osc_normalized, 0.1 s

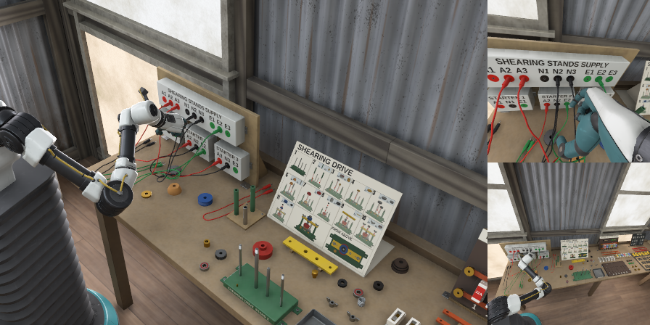R 494 -378 233, 32 36 -87, 74 -67 0, 42, tips 15 8 117, 15 86 118, 7 43 74, -10 40 66, -22 39 59. Base. Camera -830 -1340 1271, 72 36 -59, 44 -90 0

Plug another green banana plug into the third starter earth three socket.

[-0.014, 0.015, 0.000, -0.001, -0.006, 0.116, 0.13, 0.000, 0.000, 0.000, 0.000, 0.000, 0.000, 0.000, 0.000, 0.000, 0.000, 0.000, 0.000, 0.000, 0.000, 0.000, 0.000, 0.000, 0.000]
